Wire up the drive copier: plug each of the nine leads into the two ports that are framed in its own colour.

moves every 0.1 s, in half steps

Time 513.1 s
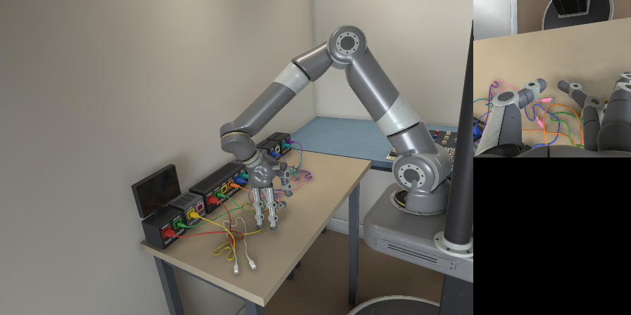C523 R519649498548587513446540426021t500477676i530622659m500521678r470621660e569536499

R519500469r500504496
R520500472r500503497
R520500475
R518500478r500503497
R515498481r500503497
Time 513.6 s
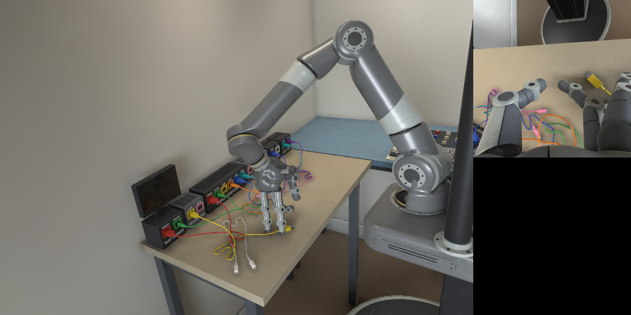C523 R525649491548587513446541426021t500477676i530622659m500521678r470621661e572533495

R506492492r500503497
R500484503r500503497
R495476506r500503497
R496468505r500503497
R499462502r500506494
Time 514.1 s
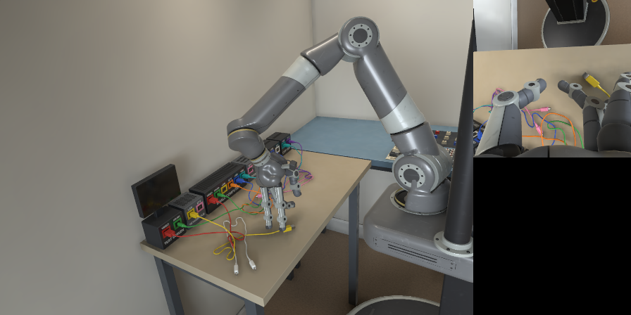C523 R525643490548587512446540426021t500477676i530622659m500521678r470618663e575531493

R500462500r500507494
R500470500
R500480500r500505496
R500488500r500503497
R500496500r500501499
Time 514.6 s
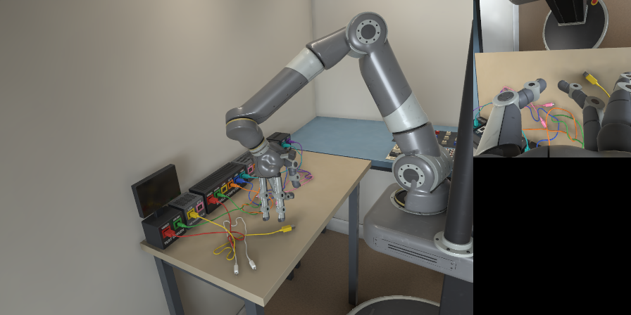C523 R525636490548587512446540426021t500477676i530622659m500521678r470624658e578528490

hold
hold
hold
R498502499500512503500t500498500m500501500
R494504495499528507500
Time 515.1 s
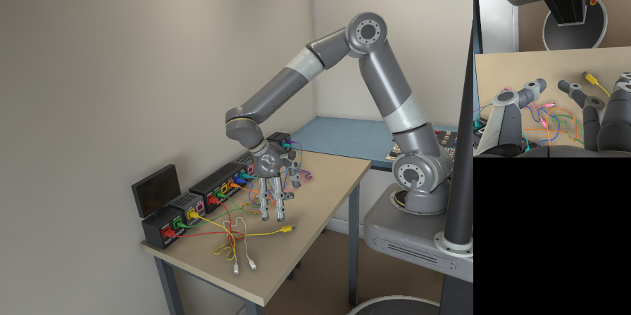C523 R525636490548587511443540428022t500477676i530622659m500521678r470625657e578529490

R492506491498546512500t500499500
R491508485499560517500
R491510482501574521500
R489510478504584524500
R489512476508588522500
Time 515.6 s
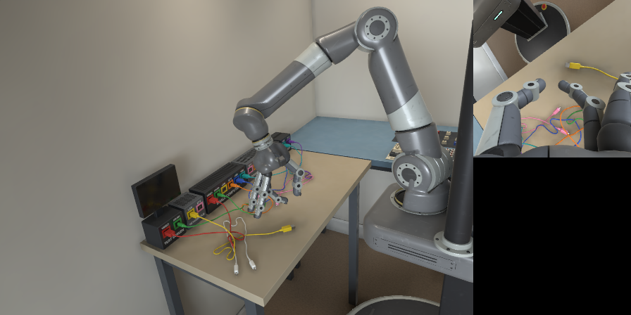C523 R521639485531594487407528477024t500475676i530622659m500522678r470625657e586525487

R489512476512588520500
R489512476515586517500
R490510474516582515500
R489510476517576511500
R489510476518570507500
